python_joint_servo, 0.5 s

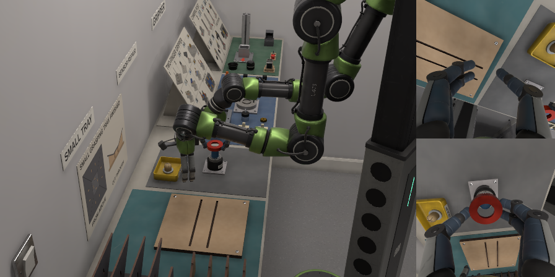R joints -45 14 82 -10 -60 -164, 469 141 100, -4 -3 -100, -86 -51 5, 47, tips 0 -33 145, 12 32 146, -12 30 146. L joints 29 -7 109 34 -89 113, 419 350 116, -5 4 -100, 75 -66 -6, 37, tips 0 28 146, 12 -26 146, -12 -27 147. Torso joints 792. Base. Camera -560 1462 1170, 53 -66 -53, -78 -63 0
right.servo_j([-0.777, 0.242, 1.439, -0.169, -1.054, -2.864])
right.gripper.move(0.047)
right.move_thumb(0.000, -0.033, 0.145)
right.move_index(0.012, 0.032, 0.146)
right.move_middle(-0.012, 0.030, 0.146)
left.servo_j([0.511, -0.114, 1.909, 0.597, -1.556, 1.975])
left.gripper.move(0.037)
left.move_thumb(0.000, 0.028, 0.146)
left.move_index(0.012, -0.026, 0.146)
left.move_middle(-0.012, -0.027, 0.147)
torso.move(0.792)
base.move(0.000, 0.000, 0.000)

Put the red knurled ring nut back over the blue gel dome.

right.servo_j([-0.776, 0.243, 1.419, -0.165, -1.030, -2.865])
right.gripper.move(0.032)
right.move_thumb(0.000, -0.008, 0.139)
right.move_index(0.012, 0.011, 0.140)
right.move_middle(-0.012, 0.011, 0.140)
left.servo_j([0.509, -0.111, 1.907, 0.588, -1.556, 1.984])
